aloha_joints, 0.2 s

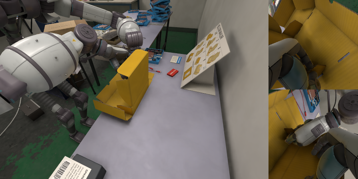R joints 104 39 -87 125 32 -61 -1, 685 21 178, 70 -19 -69, 17 98 -10, 63, tips 22 17 153, 30 99 154, 6 101 154. L joints 81 48 -66 110 66 -63 -44, 689 134 34, 36 21 -91, 1 97 23, 0, tips 29 -47 131, 27 -67 136, 9 -56 78. Torso joints 428. Base. Camera 878 -413 533, -29 66 -70, 93 36 -5
[1.413, 0.839, -1.145, 1.923, 1.152, -1.107, -0.763, 0.00, 0.029, -0.047, 0.131, 0.027, -0.067, 0.136, 0.009, -0.056, 0.078, 1.816, 0.689, -1.525, 2.183, 0.565, -1.073, -0.025, 0.53, 0.022, 0.017, 0.153, 0.030, 0.099, 0.154, 0.006, 0.101, 0.154, 0.428, 0.000, 0.000, 0.000]

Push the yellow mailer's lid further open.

[1.413, 0.829, -1.156, 1.906, 1.143, -1.116, -0.768, 0.00, 0.027, -0.066, 0.121, 0.032, -0.046, 0.122, 0.009, -0.056, 0.078, 1.840, 0.642, -1.511, 2.090, 0.652, -1.046, -0.069, 0.55, 0.021, 0.015, 0.153, 0.030, 0.101, 0.154, 0.006, 0.102, 0.154, 0.428, 0.000, 0.000, 0.000]
